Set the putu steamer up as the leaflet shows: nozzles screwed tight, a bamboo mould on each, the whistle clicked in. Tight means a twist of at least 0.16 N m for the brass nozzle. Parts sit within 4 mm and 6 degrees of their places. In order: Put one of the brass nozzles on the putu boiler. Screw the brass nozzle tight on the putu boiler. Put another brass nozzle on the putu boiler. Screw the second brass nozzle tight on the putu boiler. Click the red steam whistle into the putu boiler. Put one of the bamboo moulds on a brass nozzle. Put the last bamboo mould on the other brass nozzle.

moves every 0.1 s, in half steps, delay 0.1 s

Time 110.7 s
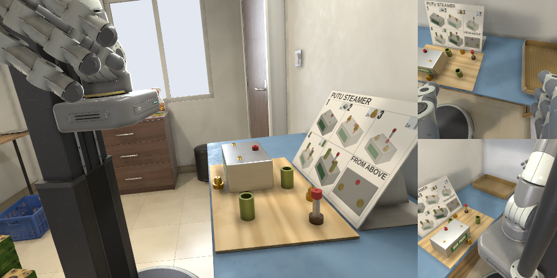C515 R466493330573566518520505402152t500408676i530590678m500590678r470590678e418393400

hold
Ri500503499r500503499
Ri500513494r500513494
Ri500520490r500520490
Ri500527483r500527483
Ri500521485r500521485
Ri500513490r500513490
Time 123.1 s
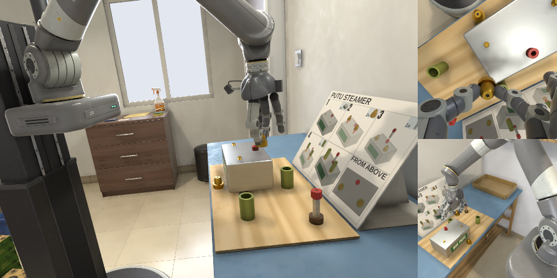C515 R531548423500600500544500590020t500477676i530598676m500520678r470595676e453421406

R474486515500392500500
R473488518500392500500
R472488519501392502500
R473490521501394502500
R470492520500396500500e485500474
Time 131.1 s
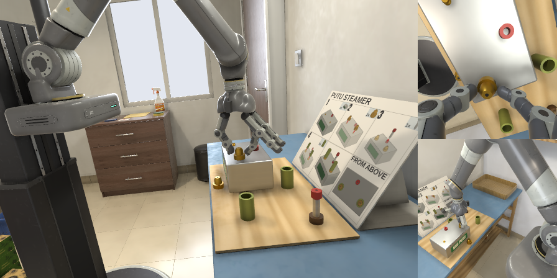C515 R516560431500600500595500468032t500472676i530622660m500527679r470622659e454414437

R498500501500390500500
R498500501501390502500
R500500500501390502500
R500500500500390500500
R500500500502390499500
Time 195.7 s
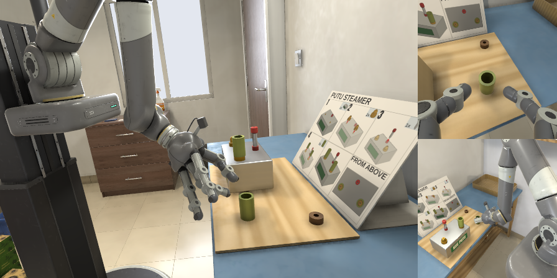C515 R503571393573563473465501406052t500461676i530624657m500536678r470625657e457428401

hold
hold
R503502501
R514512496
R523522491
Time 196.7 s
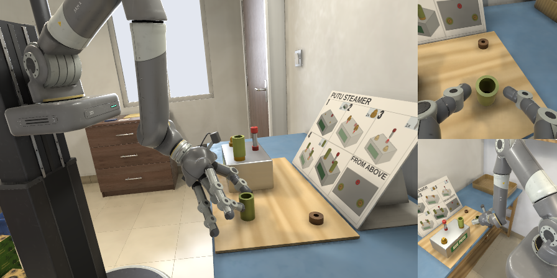C515 R511580390573562472464500407052t500461676i530624657m500536678r470625657e463438399

R502502499
hold
hold
Rt500504500m500496500
Rt500505500m500495500
Rt500505500m500495500
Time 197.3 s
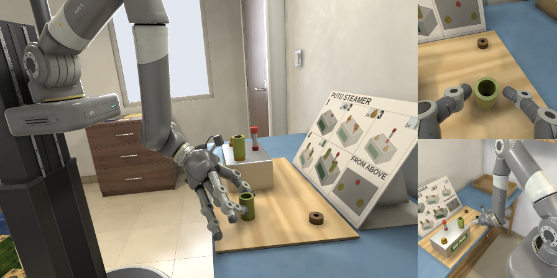C515 R512581390573562472464500407048t500463676i530624657m500535678r470625657e464439399

Rt500505500m500495500
Rt500505500m500495500
Rt500505500m500495500
Rt500505500m500495500
Rt500501500m500499500
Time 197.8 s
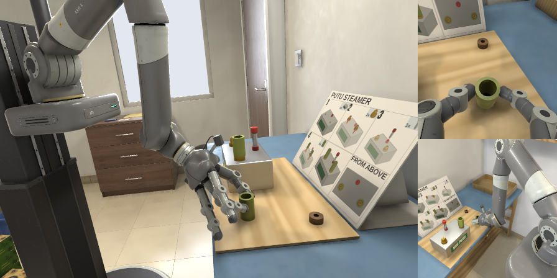C515 R512581390573562472464500407035t500470676i530624657m500528678r470625657e464439399

Rt500503499i500499501m500495498r500499501
Rt500506498i500494505m500490497r500495504
R500496500t500509497i500493506m500487496r500492507
R500474500i500492506r500493506
R499448503i500492506m500487497r500492506
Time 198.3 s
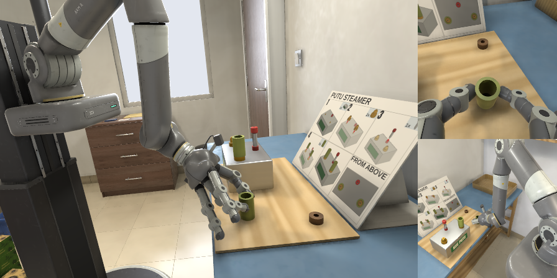C515 R512580390573562472464500407032t500471676i530619662m500526678r470619662e463439399

R500422512i500492506m500487496r500491506e462422534
R501408521500498500500i500492505r500493505e449408548
R501404534i500492505r500492505
R501406548500498500500i500492505r500492505
R502412562500496500500i500492505
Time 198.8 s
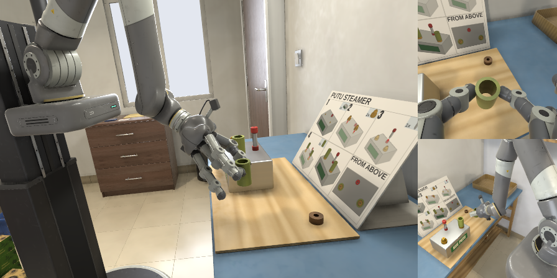C515 R512556395574562473465500406032t500471675i530607670m500526678r470607671e452418409

R503420572i500492504r500495503
R503430584500496500500
R502440590i500495502
R502448594500498500500
R502456598500496500500
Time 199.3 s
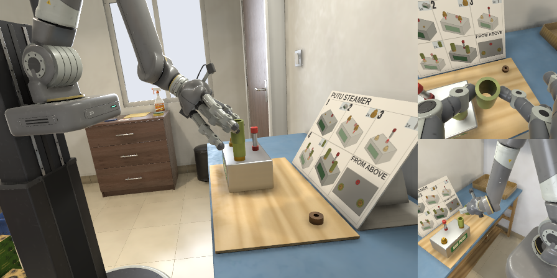C515 R513536418574562475468500405032t500471675i530597675m500526678r470601674e434400428

R503466603
R504476605500498500500
R503486607500496500500
R503498607
R503514603500496500500
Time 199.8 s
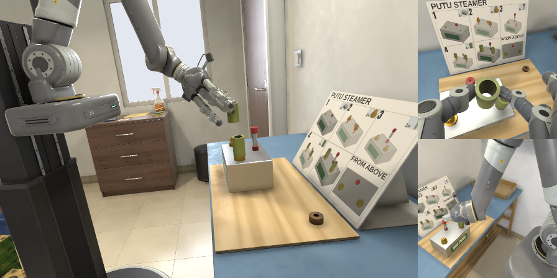C515 R513529447575562477471500404032t500471675i530596676m500526678r470600674e426396442

R501532592
R502544571500498500500
R502552550500498500500
R500550528
R500542512
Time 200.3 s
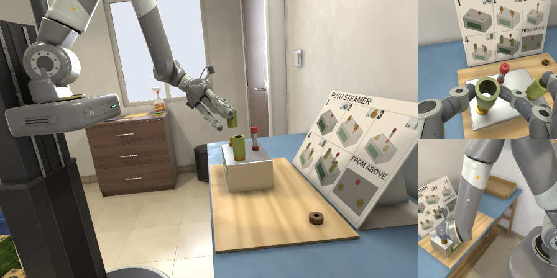C515 R513540468575562478472500404032t500471675i530596676m500526678r470600674e439404454

R500522504502498499500
R500506500
hold
hold
R500514500
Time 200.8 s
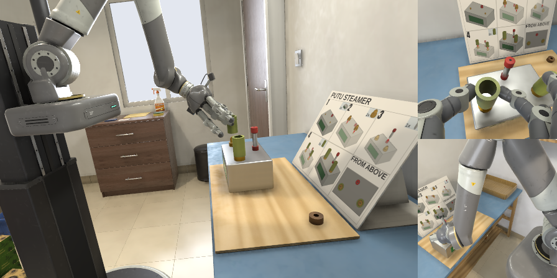C515 R513544469576562479473501404032t500471675i530596676m500526678r470600674e444408456

R500530500498500501500
R500534500
R500530500
R497524499
R497518499
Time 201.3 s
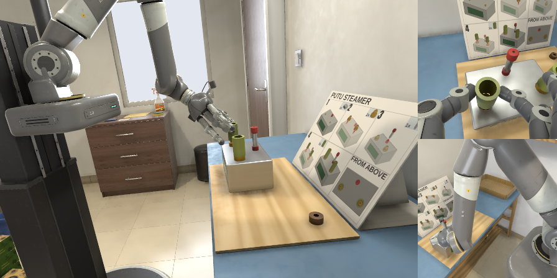C515 R513552469575562479473500404032t500471675i530596676m500526678r470600674e450413458

R500508500
R500502500
hold
hold
Rt500506498m500491497
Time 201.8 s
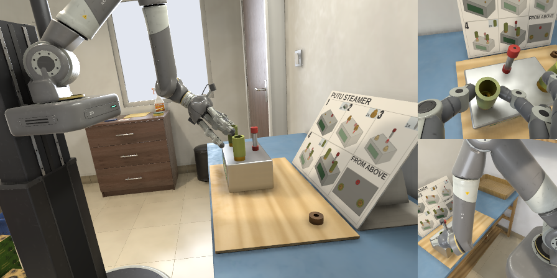C515 R513554469575562479473500404032t500471675i530596676m500526678r470600674e452415459

Rt500502499m500497499
Rt500499500m500501500
Rt500498500m500502500
Rt500497500m500503500
Rt500496500m500504500
Rt500492500i500514493m500507500r500512493
Rt500494500i500520489m500506500r500514491
Ri500519488r500512492
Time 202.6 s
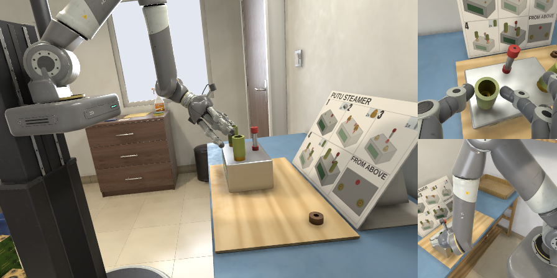C515 R513553469575562479473500404046t500464676i530604672m500533678r470607671e452415459

Ri500514490m500502500r500509493
R498496501t500496500i500510492m500505500r500509492
R490480503t500490500i500507494m500510500r500509492
R480460505t500491500
R469438507i500503497
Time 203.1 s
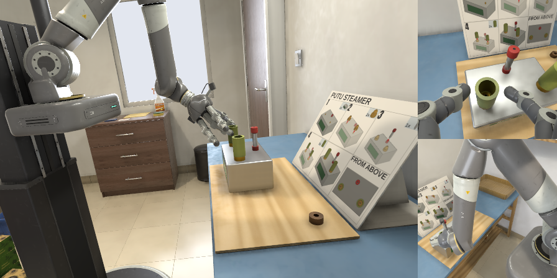C515 R512550469575562479473500404062t500456676i530622659m500542678r470622659e447411458

R466424509
R470420508
R475422508
R478434506
R483450503
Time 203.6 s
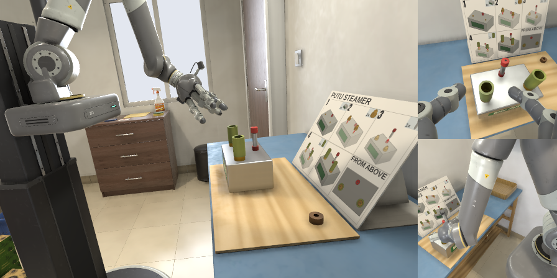C515 R504532471576562479473500404069t500453676i530622659m500545678r470624657e428398455

R492472502
hold
hold
hold
hold
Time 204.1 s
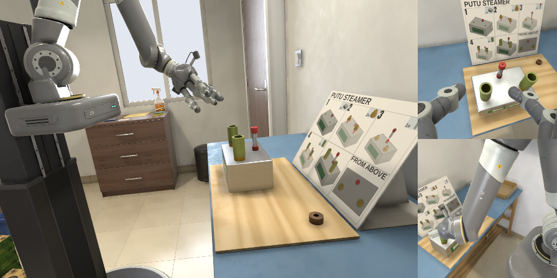C515 R502525472575562479473500404069t500452676i530622659m500545678r470624657e419394452

hold
hold
hold
hold
hold
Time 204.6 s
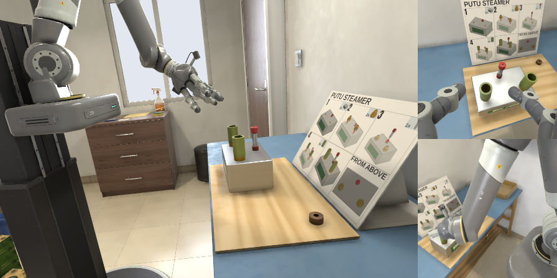C515 R502525472575562479473500404069t500452676i530622659m500545678r470624657e420394452

hold
hold
hold
hold
hold
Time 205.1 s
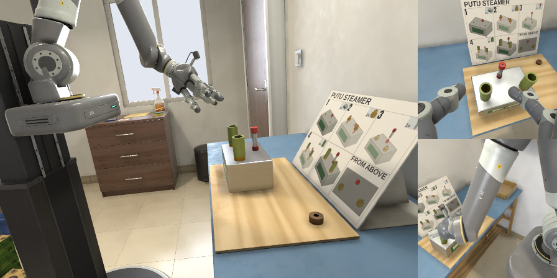C515 R502525472575562479473500404069t500452676i530622659m500545678r470624657e420394452

done
